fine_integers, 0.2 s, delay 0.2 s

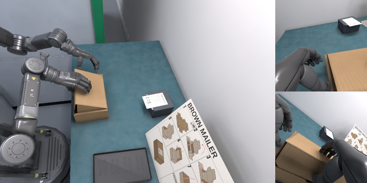R 455 7 982, 26 -2 -97, 96 -6 26, 64, tips 14 8 124, 21 85 125, 4 87 125, -13 84 122, -27 81 109. L 502 142 953, 11 -44 -89, -98 -22 -1, 60, tips 14 -10 125, 21 -84 125, 4 -84 125, -12 -84 122, -28 -87 109. Base. Camera 549 -560 1671, 20 58 -79, 97 -21 9
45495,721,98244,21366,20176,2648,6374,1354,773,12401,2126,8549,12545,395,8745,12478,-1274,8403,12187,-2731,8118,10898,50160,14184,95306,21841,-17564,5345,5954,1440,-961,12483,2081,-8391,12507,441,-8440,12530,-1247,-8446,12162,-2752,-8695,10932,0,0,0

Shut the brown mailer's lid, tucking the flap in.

44974,42,97352,21209,20824,2344,6651,1344,576,12401,2139,8747,12548,409,8907,12470,-1269,8559,12195,-2731,8268,10898,50200,14157,95084,21867,-17572,5349,6070,1424,-859,12477,2077,-8410,12507,445,-8409,12533,-1244,-8465,12164,-2743,-8643,10933,0,-2,1
